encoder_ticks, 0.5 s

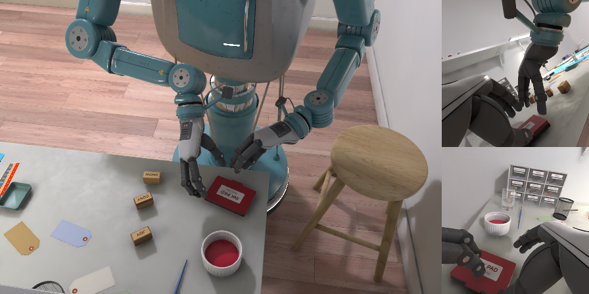R joints 47 11 -85 102 -8 -67 109, 420 116 48, 8 54 -84, 100 -7 5, 85, tips 15 -3 124, 21 97 125, 4 97 125. L joints -27 14 1 121 90 -25 -73, 367 166 55, 51 -42 -75, -72 28 -64, 32, tips 15 -23 124, 21 -70 125, 4 -70 125. Torso joints 233. Camera 901 339 755, -61 -25 -75, -40 92 1
2580,2178,1078,3213,1961,1282,3290,85,15,-3,124,21,97,125,4,97,125,1737,2206,2060,3422,3069,1768,1217,32,15,-23,124,21,-70,125,4,-70,125,233

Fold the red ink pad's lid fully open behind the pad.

2579,2165,1074,3200,1958,1273,3287,86,15,-4,124,21,97,125,4,98,125,1744,2210,2049,3411,3071,1775,1200,32,15,-23,124,21,-71,125,4,-70,125,233
